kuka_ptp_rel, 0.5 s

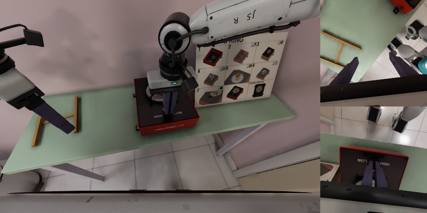R joints 119 15 -116 103 -64 69 65, 404 -32 112, 0 0 -100, -19 98 0, 7. L joints 123 73 -103 129 109 -99 22, 325 297 177, 0 0 -100, -55 -83 0, 100. Torso joints 305. Base. Head 0 52. Camera 145 0 466, 61 0 -79, 0 -100 0

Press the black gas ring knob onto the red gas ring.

R: PTP_REL {A1 0.06, A2 -0.01, A3 -0.02, A4 0.09, A5 -0.05, A6 -0.07, A7 0.14}
R: GRIP(31.7)
